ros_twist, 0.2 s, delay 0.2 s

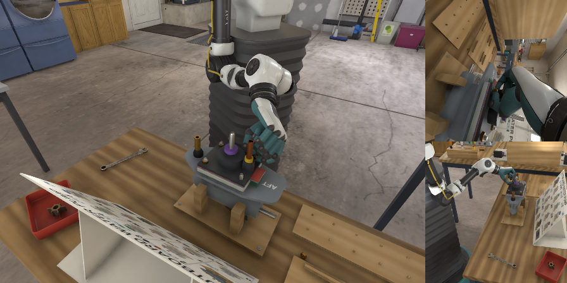R 465 -358 198, 15 -70 -70, 98 21 0, 0, tips 18 36 105, 18 58 107, 6 43 71, -10 40 63, -21 39 57. Base. Camera 781 -631 562, -70 38 -61, 47 88 1

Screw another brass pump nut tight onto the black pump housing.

twist: {linear: {x: -0.008, y: 0.008, z: 0.004}, angular: {x: -0.02, y: 0.02, z: -1.19}}
gripper: {position: 0.000}
thumb: {thumb_x: -0.006, thumb_y: -0.031, thumb_z: 0.017}
index: {index_x: -0.007, index_y: 0.040, index_z: 0.021}
middle: {middle_x: 0.000, middle_y: 0.000, middle_z: 0.000}
ring: {ring_x: 0.000, ring_y: 0.000, ring_z: 0.000}
little: {little_x: 0.000, little_y: 0.000, little_z: 0.000}
cmd_vel: {linear: {x: 0.000, y: 0.000}, angular: {z: 0.00}}
